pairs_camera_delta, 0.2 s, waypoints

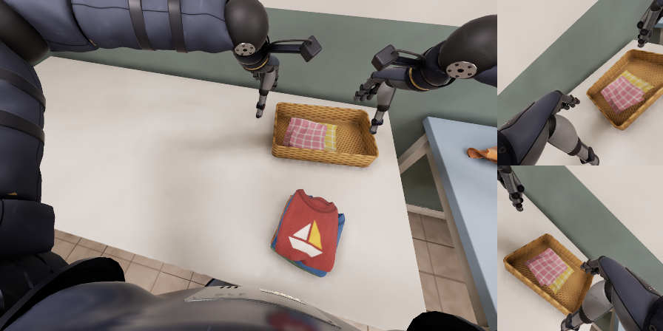R 287 -132 484, -2 57 82, 4 -82 57, 96, tips 15 -12 123, 21 106 124, 4 106 125, -12 107 122, -29 105 102. L 45 -172 507, 2 57 82, -33 78 -54, 96, tips 15 13 123, 21 -105 125, 4 -106 126, -13 -107 122, -27 -103 103. Base. Head 8 56. Camera 554, 0 -56 -83

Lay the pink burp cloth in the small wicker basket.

R: position x=+2 y=+16 z=-17 rotation rx=+0.0 ry=+1.1 rz=-0.1 thumb thumb_x=+0 thumb_y=+0 thumb_z=+0 index index_x=+0 index_y=+0 index_z=+0 middle middle_x=+0 middle_y=+1 middle_z=+0 ring ring_x=+0 ring_y=+0 ring_z=+0 little little_x=+0 little_y=+0 little_z=+0 | L: position x=-23 y=+11 z=-11 rotation rx=+0.5 ry=-0.7 rz=-0.1 thumb thumb_x=+0 thumb_y=+0 thumb_z=+0 index index_x=+0 index_y=-1 index_z=+0 middle middle_x=+0 middle_y=+1 middle_z=+0 ring ring_x=+0 ring_y=+0 ring_z=+0 little little_x=+0 little_y=-2 little_z=-1 | base forward=+0 left=+0 turn_left=+0.0
